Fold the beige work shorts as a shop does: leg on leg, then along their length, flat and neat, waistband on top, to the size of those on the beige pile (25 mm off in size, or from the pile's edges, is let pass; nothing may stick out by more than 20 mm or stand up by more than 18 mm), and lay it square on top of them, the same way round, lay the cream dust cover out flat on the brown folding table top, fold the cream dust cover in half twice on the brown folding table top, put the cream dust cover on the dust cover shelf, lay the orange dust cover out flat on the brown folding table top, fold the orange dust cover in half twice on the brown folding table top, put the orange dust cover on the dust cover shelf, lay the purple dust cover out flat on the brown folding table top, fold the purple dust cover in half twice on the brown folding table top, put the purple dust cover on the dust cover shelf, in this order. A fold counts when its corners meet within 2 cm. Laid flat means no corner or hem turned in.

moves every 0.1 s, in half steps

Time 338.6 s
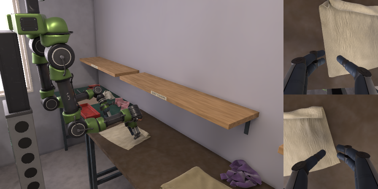C520 R484693578515597521559509420026t500480646i512522647m488522647e410641511 L436693634525597505549492413027t500523646i512478647m488480647e342641599

R448550483507484510500t500506500i500495500m500495500 L451552409488518497500t500495500i500505500m500506500
R448550483506484508500t500506500i500495500m500495500 L454550412489516498500t500495500i500505500m500506500
R462542488t500506500i500495500m500495500 L465544434492512499500t500495500i500505500m500506500
R474538492502494503500t500506500i500495500m500495500 L476538460t500495500i500505500m500506500
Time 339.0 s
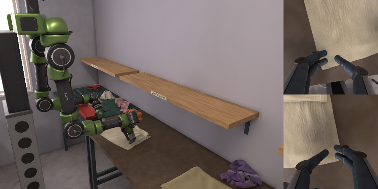C520 R477701576509596525564513425013t500487646i512516647m488516647e407641509 L429701622526597498542487410015t500517646i512484647m488487647e334641594

R486532495t500506500i500495500m500495500 L486534481t500495500i500505500m500506500
R492530499t500506500i500495500m500495500 L493532490t500495500i500505500m500506500
R494530499t500505499i500495500m500495500 L495530494t500495500i500505500m500506500
R490528497i500495500m500495500 L494528492t500495500i500505500m500505500
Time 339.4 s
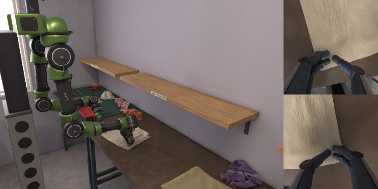C520 R475706576508596525565514425000t500493646i512511647m488511647e406641509 L428706620526597497541487410003t500511646i512489647m488493647e333641594

R486520491i500495500m500495500 L488520487t500495500i500506500
R479510481t500501500i500495500m500495500 L479512478t500495500i500506500m500503500
R473504473t500502499i500498499m500498499 L470508472t500495500i500506500m500504500
R468502469t500510496i500493497m500494498 L468506469t500494500i500506500
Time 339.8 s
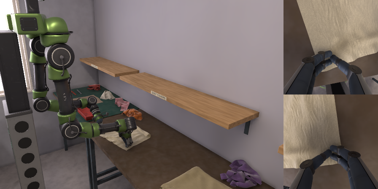C520 R473708573509596525565514425000t500495645i512506646m488505646e404641508 L426708617526596498541487410000t500507646i512496647m488499646e330640593

R469502468t500518490i500487493m500489494 L465506469t500496499i500502499m500501500
R469500468t500522487i500483491m500484492 L467506467t500488494i500508496m500507497
R470500470m500485492 L465506469t500480488i500515492m500514493
R469500471 L465504469t500475484i500520489m500519490
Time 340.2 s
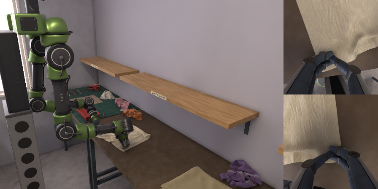C520 R468708568509596525565514425000t500500643i512503645m488503645e398641505 L421708613526597498541487410000t500504645i512499646m488500645e325639590

R469500471 L465504469i500518490
R469496471t500517489 L468498469t500477486m500517491
R478478479m500486493 L476482478
R489462488 L486464488
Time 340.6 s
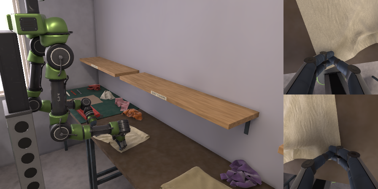C520 R464706565509596525565514425000t500500643i512503645m488503645e393641503 L417707609526597497541487410000t500502644i512500646m488501646e320638588

R498464497 L496464495
R500476500 L499476498
hold
Lt500503501i500496501m500496501
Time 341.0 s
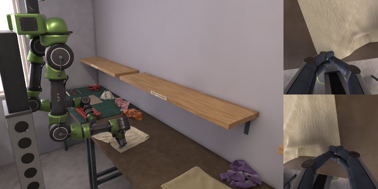C520 R464703564509596525565514425000t500500643i512503645m488503645e392641502 L416703608526597497541487410000t500502644i512500646m488501646e319638587

Lm500495501
Lt500502501
R499498498 Lt500490496i500507497m500506497
R499490498e500490500 L499488498t500486493i500511495m500510495e500490500
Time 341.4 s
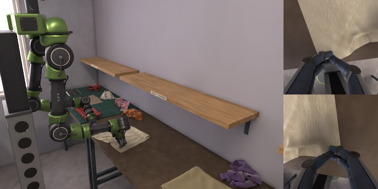C520 R464702564509596525565514425000t500500643i512503645m488503645e392641502 L416703608526597497541487410000t500503645i512497646m488498646e319638587

R499474498e500474500 L499472498t500491495i500508497m500507497e500474500
R497454500e500458500 L499452498t500496498i500503499m500503499e499458498
R497438500e500448500 L497440500t500495497i500504498m500504498e499448498
R497432500e500444500 L497434500t500494497i500505497e499444498
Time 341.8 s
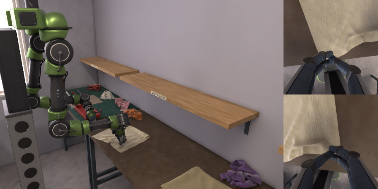C520 R464695564509596525565514425000t500500643i512503645m488503645e392636502 L416696608526597497541487410000t500503644i512498646m488498646e318633587

R499436498e500444500 L497436500t500493497m500505498e499442498
R499446498e501444502 L500446500t500490495i500508496m500507496e500442500
R499462498e503450500 L500462500t500489494m500508496e503450500
Lt500490495m500507497
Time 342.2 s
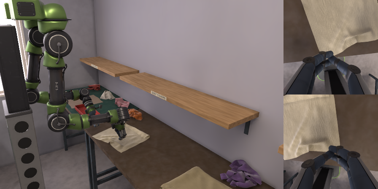C520 R464687564509596525565514425000t500500643i512503645m488503645e392627502 L416688608526597497541487410000t500502644i512498646m488498645e318624587

Lt500489494i500509496m500508496
hold
hold
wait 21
R503498508498484494500t500516490i500486493 L504498505507510500500
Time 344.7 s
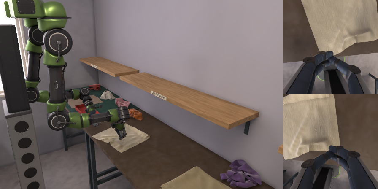C520 R464687564509596525565514425000t500500643i512503645m488503645e392625502 L417687608526597497541487410000t500502644i512498646m488498645e319622587

R506498515496470488500t500506495i500495497m500495497 L509498513513522501500t500498497i500500498m500500498
R508500521495458484500t500486502i500511501m500512501 L513498518517530500500t500514501i500487501m500486501
R509500523494454482500t500478502i500518501m500518501 L515500521518534501500t500521502i500482501m500477502
R509500523493452480500t500474503m500517502 L515500521518536501500i500477501m500479502
